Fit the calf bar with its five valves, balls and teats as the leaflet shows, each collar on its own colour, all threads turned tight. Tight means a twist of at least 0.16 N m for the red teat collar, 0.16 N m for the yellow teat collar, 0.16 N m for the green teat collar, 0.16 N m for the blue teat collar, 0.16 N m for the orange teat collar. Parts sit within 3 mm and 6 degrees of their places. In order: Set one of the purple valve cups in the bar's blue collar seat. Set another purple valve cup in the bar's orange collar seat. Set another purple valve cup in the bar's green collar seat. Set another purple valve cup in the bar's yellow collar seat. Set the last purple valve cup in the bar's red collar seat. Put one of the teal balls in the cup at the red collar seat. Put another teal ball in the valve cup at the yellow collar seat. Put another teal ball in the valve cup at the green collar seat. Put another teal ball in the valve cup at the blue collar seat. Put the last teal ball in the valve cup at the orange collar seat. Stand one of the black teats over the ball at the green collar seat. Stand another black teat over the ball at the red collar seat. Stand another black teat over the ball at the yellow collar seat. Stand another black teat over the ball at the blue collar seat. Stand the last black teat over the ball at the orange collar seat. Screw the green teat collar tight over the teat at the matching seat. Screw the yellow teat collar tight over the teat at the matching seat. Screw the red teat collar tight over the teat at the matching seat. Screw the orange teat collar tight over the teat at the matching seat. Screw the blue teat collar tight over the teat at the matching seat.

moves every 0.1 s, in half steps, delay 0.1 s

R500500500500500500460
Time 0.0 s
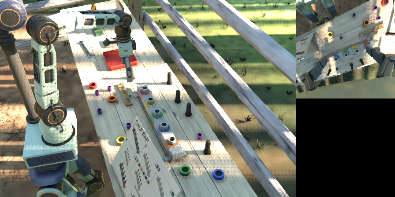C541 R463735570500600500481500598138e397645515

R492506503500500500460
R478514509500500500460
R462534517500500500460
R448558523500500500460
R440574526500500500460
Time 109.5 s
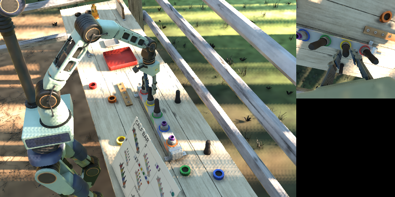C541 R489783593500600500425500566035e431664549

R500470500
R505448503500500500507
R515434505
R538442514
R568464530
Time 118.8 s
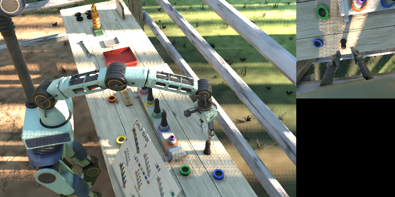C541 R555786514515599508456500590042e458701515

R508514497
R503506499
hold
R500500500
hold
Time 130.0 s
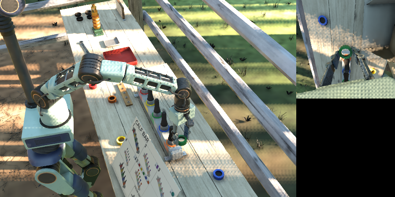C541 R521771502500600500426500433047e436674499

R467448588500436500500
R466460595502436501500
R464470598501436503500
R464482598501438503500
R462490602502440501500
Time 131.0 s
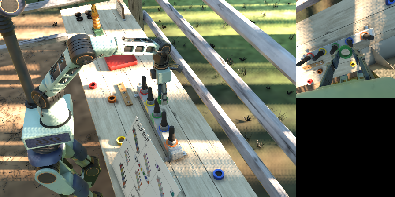C541 R503760552500600500527500404047e430665510

R474530570502470501500
R484524541502486501500
R492518521
R499512506
R500508500
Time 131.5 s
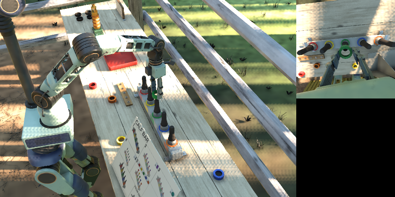C541 R497767568500600500548500412047e434666515

hold
hold
hold
hold
R498516499
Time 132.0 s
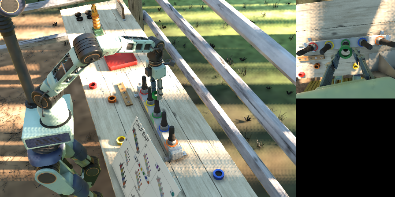C541 R497768568500600500548500412047e434667515

R496536498
R496558498
R497570501
R499572502
R500560500
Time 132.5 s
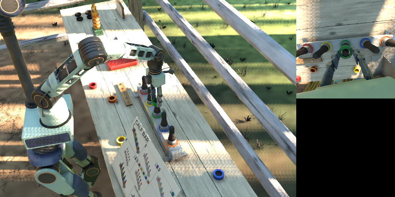C541 R496782568500600500548500412047e438671515

R498544499
R500530500
R500520500
R500520500
R500518500
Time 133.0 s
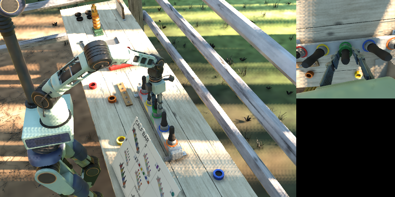C541 R496792568500600500548500412047e443675516

R500514500500498500500
hold
hold
R500504500500550500500
R500504500500600500500
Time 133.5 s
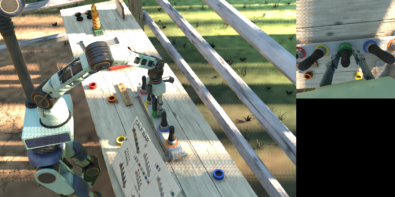C541 R496793568500600500545500411047e444676516

R500504500500620500500
R498504499500622500500
R499504497500620500500
R499504497499622502500
R499504497499620502500
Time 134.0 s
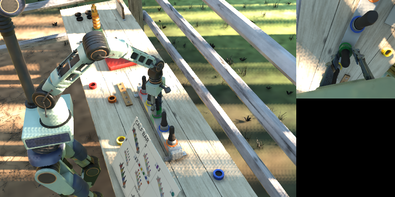C541 R496794568500600501440501420047e440671526

R499504497497618501500
R499504497497620501500
R497504496497622501500
R497504496499622502500
R497504496499622502500
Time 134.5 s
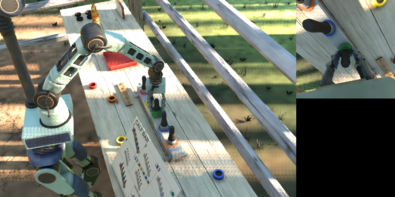C541 R497794568501600501404500530047e436667538

R497504496499620502500
R497504496499620502500e494498530
R497504496499622502500
R497504496499622502500
R497504496499620502500
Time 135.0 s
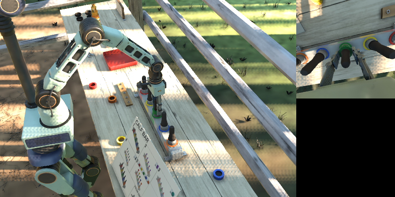C541 R497794568501600500474500597047e434666545

R497504496499622502500
R497504496499620502500
R496504498499622502500
R496504498500622500500
R496504498500620500500
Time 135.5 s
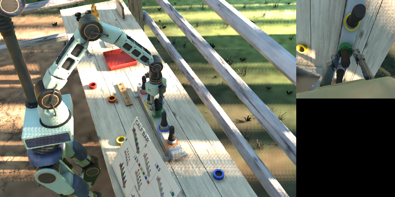C541 R497794568500600500576500565047e431666555

R496504498500620500500
R498504499500620500500
R498504499500622500500
R499504497500620500500
R499504497499622502500
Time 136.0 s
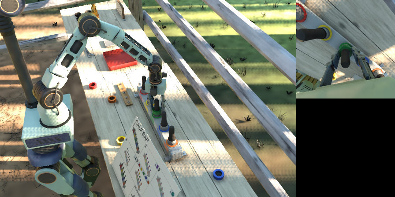C541 R496794568500600501592500460047e428668565

R501502498499612502511
R501502498499570502500
R501502498
hold
R499500502500492500500
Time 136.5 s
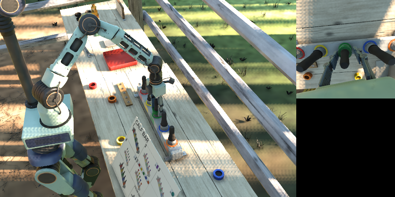C541 R496795568500600500549500413058e427671572

R499500502500450500500
R500500500500406500500
R501500498500384500500
R500500500500382500500
R500500500500380500500
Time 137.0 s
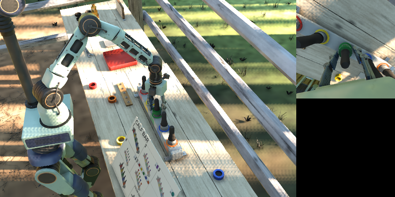C541 R496795568500600500597500476058e429669565

R500500500502382501500
R500500500502382501500
R500500500502382501500
R500500500500380500500
R500500500500380500500
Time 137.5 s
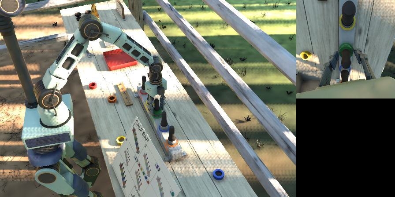C541 R496795568500600500564500577058e432667555

R497500501502384501500
R498500499502382501500
R500500500500382500500
R500500500500384500500
R500500500500382500500
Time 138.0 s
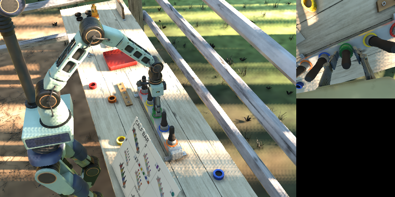C541 R496795568500600500469500595058e434666547

R500502500502382501500
R499502502502380501500
R500500500500380500500
R500500500500382500500
R500500500500384500500
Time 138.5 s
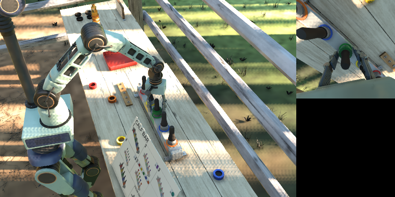C541 R496795568500600500401500513058e437667537

R500500500500384500500
R500500500500382500500
R500500500502380501500
R500500500502382501500
R500500500500382500500
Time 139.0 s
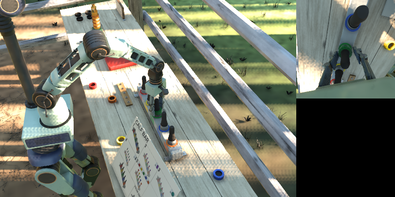C541 R496795568500600500445500417058e440671527

R499500502500384500500
R499502502502380501500
R500502500502390501485
R500500500500434500500
R500500500500476500500
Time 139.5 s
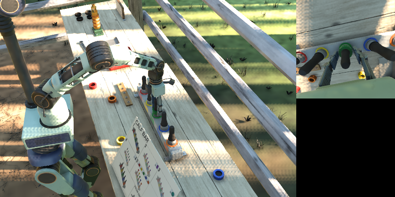C541 R496795568500600500544500410057e444676517

hold
hold
hold
R500500500500550500496e496494509
R500502500500600500500
R500502500500620500500
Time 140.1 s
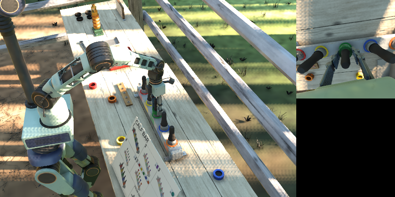C541 R496795568500600500525500403047e443675519

R500502500500618500500
R501502498498620499500
R499502497498618499500
R499502497498618499500
R499502497497620501500
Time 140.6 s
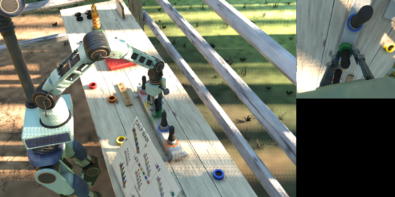C541 R496795568500600501431501427047e440671527

R500502496499618502500
R498500495499618502500
R498500495497620501500
R498500495497618501500
R497500496497618501500
